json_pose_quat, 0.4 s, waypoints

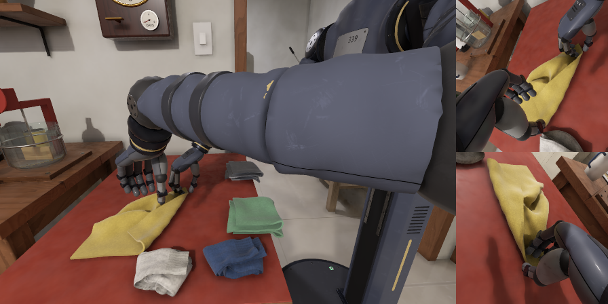R 546 -40 816, 4 1 -100, 88 47 4, 15, tips 15 33 124, 21 61 124, 4 64 124, -13 61 122, -28 63 110. L 570 159 930, -1 0 -100, -67 74 1, 43, tips 15 -18 124, 21 -76 125, 4 -76 125, -13 -77 122, -28 -79 109. Base. Camera 417 548 1161, -1 -94 -35, -100 2 -3
{"right": {"position": [0.546, -0.040, 0.816], "rotation": [0.013, 0.516, 0.857, 0.016], "gripper": 0.015, "thumb": [0.015, 0.033, 0.124], "index": [0.021, 0.061, 0.124], "middle": [0.004, 0.064, 0.124], "ring": [-0.013, 0.061, 0.122], "little": [-0.028, 0.063, 0.110]}, "left": {"position": [0.570, 0.159, 0.930], "rotation": [0.002, 0.358, -0.934, -0.003], "gripper": 0.043, "thumb": [0.015, -0.018, 0.124], "index": [0.021, -0.076, 0.125], "middle": [0.004, -0.076, 0.125], "ring": [-0.013, -0.077, 0.122], "little": [-0.028, -0.079, 0.109]}, "base": [0.000, 0.000, 0.000]}

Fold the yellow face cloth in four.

{"right": {"position": [0.549, -0.039, 0.814], "rotation": [0.012, 0.515, 0.857, 0.014], "gripper": 0.006, "thumb": [0.015, 0.036, 0.124], "index": [0.021, 0.058, 0.125], "middle": [0.004, 0.059, 0.125], "ring": [-0.013, 0.057, 0.122], "little": [-0.028, 0.058, 0.110]}, "left": {"position": [0.571, 0.159, 0.930], "ring": [-0.013, -0.076, 0.122], "little": [-0.028, -0.078, 0.109]}}
